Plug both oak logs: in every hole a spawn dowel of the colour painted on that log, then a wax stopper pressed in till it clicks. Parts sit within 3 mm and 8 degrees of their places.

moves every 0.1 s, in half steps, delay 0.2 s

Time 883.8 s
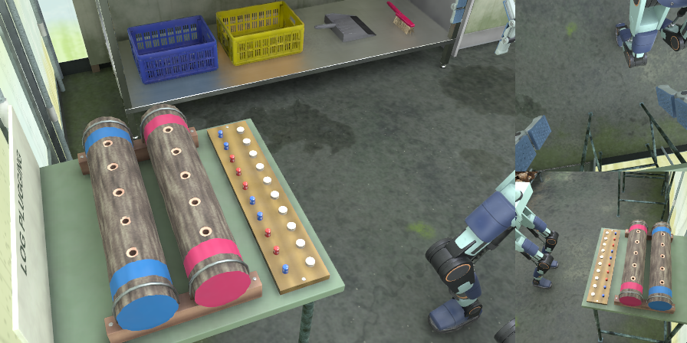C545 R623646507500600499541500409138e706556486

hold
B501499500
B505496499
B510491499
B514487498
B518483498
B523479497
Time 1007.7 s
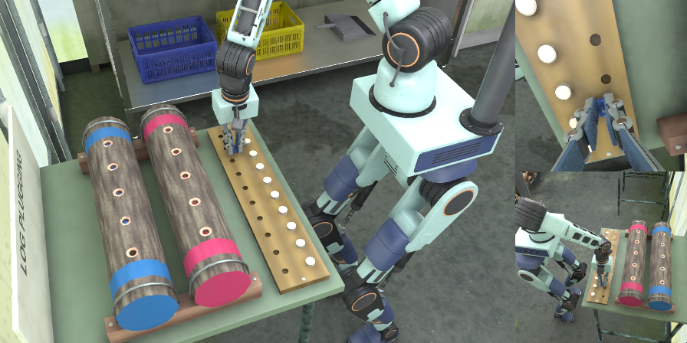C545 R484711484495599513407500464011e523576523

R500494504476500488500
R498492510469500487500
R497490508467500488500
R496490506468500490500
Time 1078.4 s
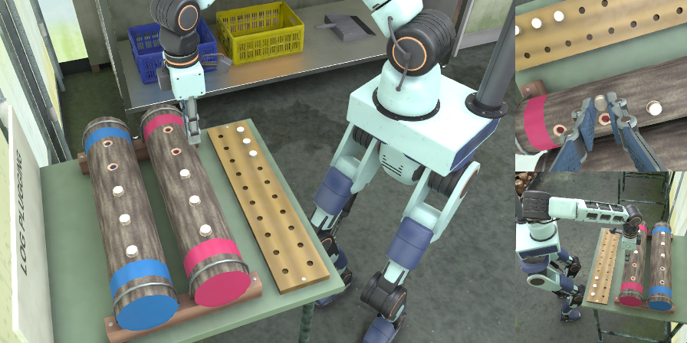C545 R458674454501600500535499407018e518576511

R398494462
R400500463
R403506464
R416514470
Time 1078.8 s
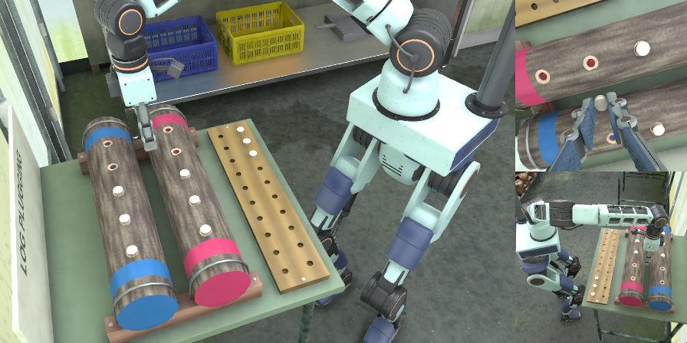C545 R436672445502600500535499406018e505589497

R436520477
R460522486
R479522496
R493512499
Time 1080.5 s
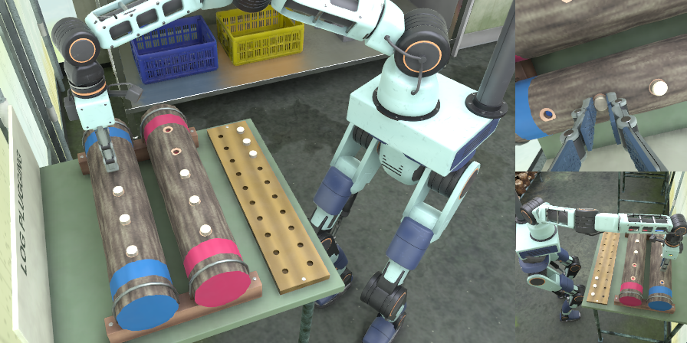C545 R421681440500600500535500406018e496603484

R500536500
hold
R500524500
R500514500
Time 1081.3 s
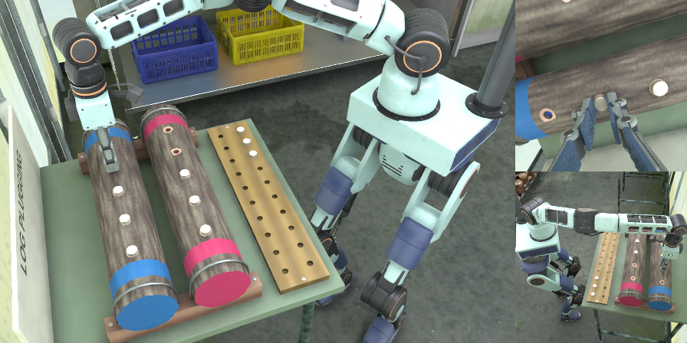C545 R421681440500600500535500407018e496603484

R500498500500500500511
hold
hold
hold
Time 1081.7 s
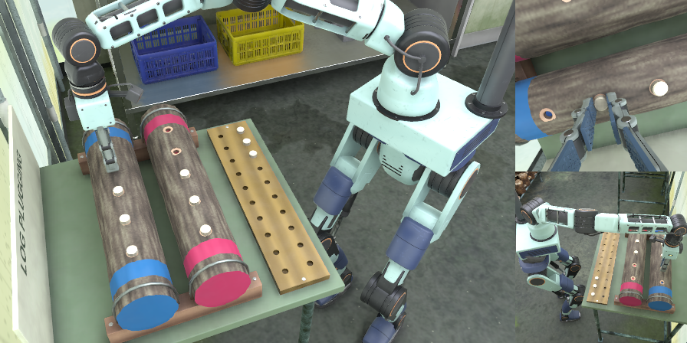C545 R421681440500600500535500406025e496602484

R502494499500500500503
R505482502
R521472513
R546472527
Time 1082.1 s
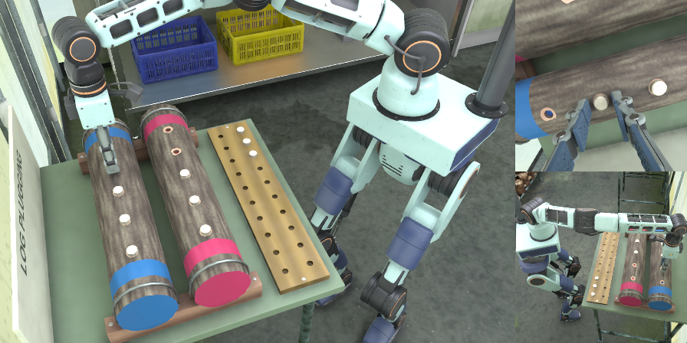C545 R421679440500600500535500407032e497601485

R570478538
R586488547
R595496552
R595502552
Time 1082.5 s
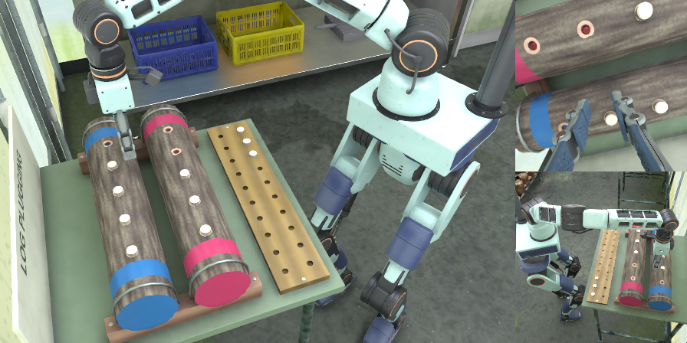C545 R435675448499600500535501406032e505589500

R594508550
R592512551
R592514551
R592518551
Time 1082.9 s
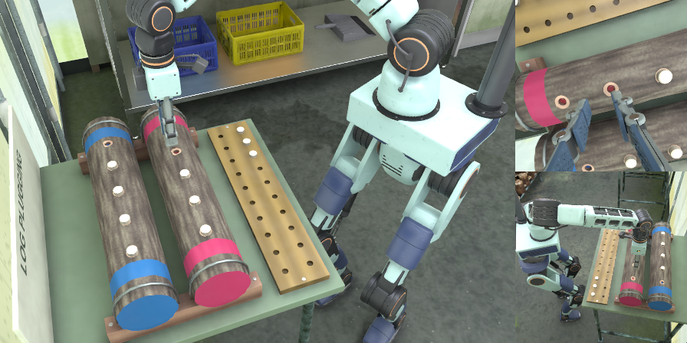C545 R455676459499600500535501406032e519578514

R592522549
R590528549
R587536548
R584546547
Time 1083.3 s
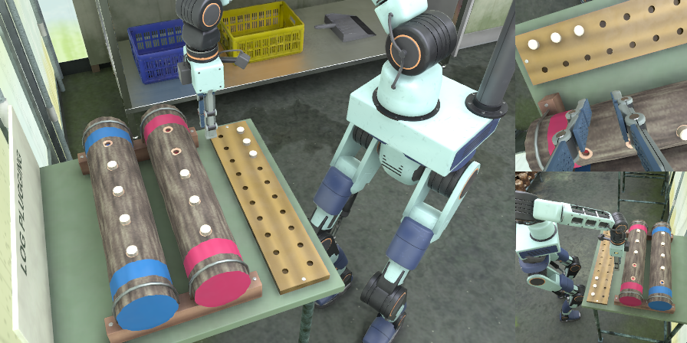C545 R475681470499600500535500406032e534570523

R575558540
R561570533
R543574526
R525568513
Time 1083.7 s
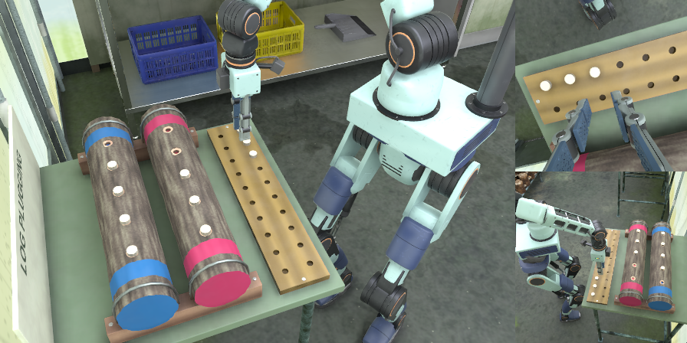C545 R492693479499600500535500406032e541569528

R511554506
R503538503
R501522502
R500508500
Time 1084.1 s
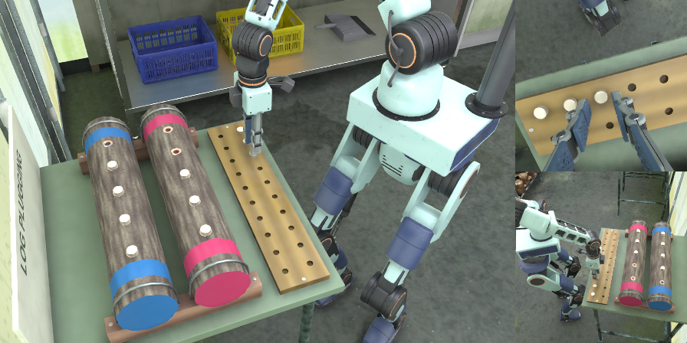C545 R496705481500600499535500406032e536573529

hold
hold
hold
R500508500
R500518500
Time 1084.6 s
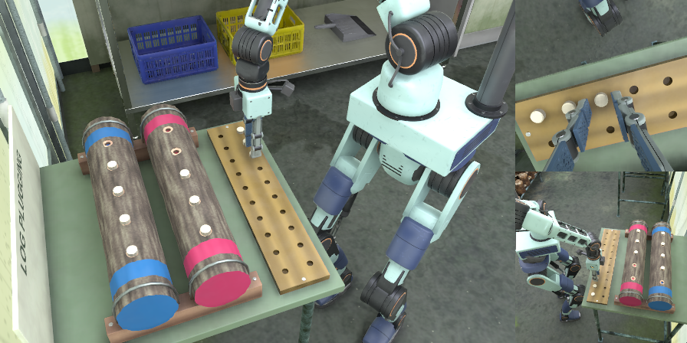C545 R496706481500600500535500406032e535574529

R500518500
R500512500
R500506500
hold
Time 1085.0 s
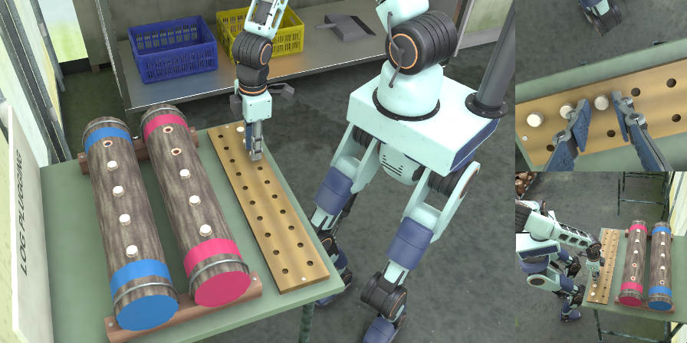C545 R496710481500600500535500406032e533576529

hold
R500500500500498500468
hold
hold
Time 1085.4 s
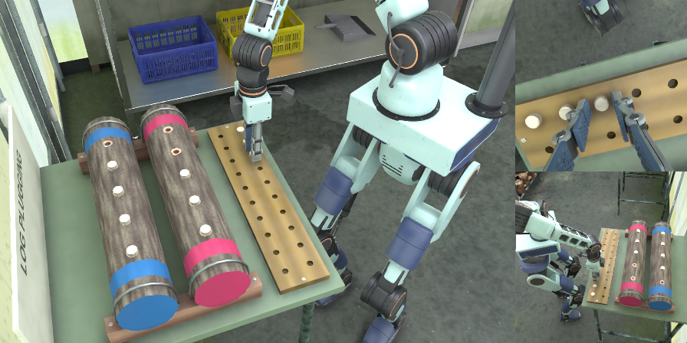C545 R496710481500600500536500407031e533576529

hold
hold
hold
hold
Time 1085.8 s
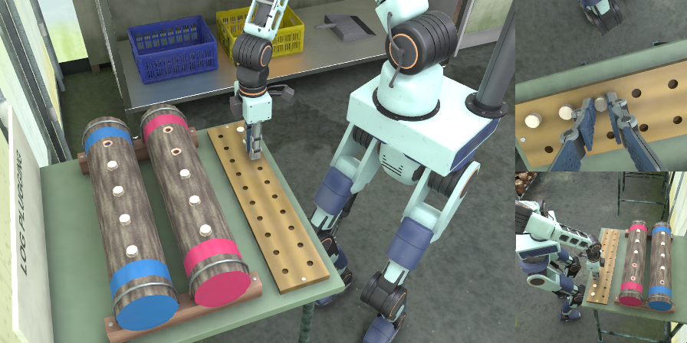C545 R496710481500600500536500407018e533576529

hold
R500486500
R497470499
R488448492
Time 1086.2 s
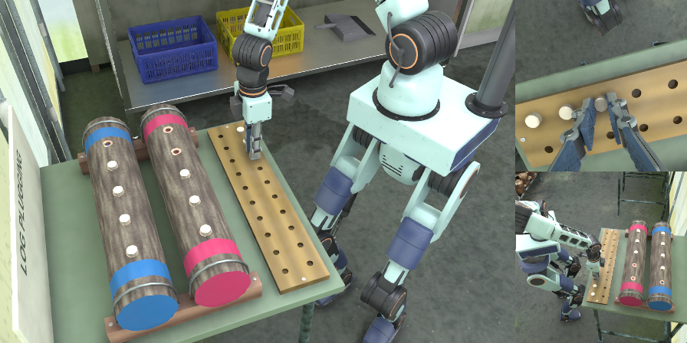C545 R496709481500600500536500407018e534575529

R475430482
R457424470
R443426461
R431432453
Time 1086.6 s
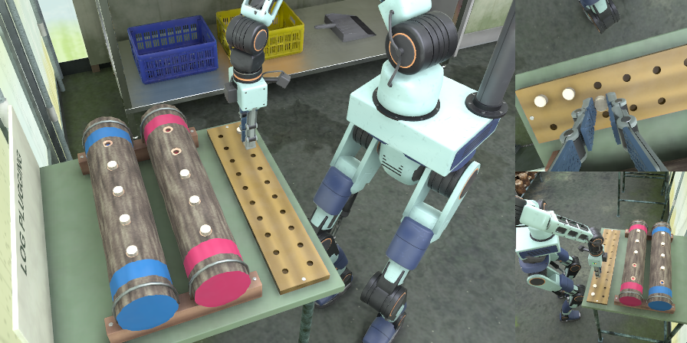C545 R490695477500600500536500407018e538570527

R425438449
R424446447
R421450446
R420456447
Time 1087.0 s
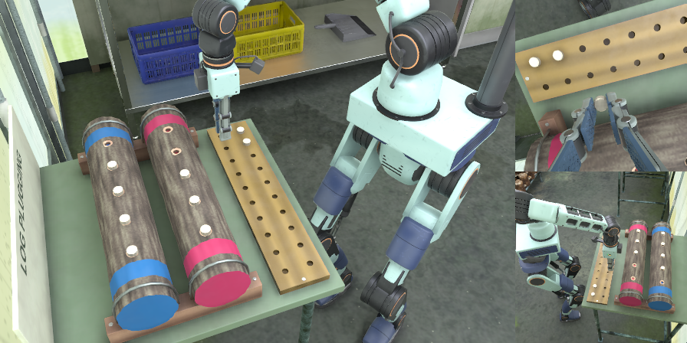C545 R474681467500600500536500407018e531571521

R420466449
R431486453
R446504464
R467516479
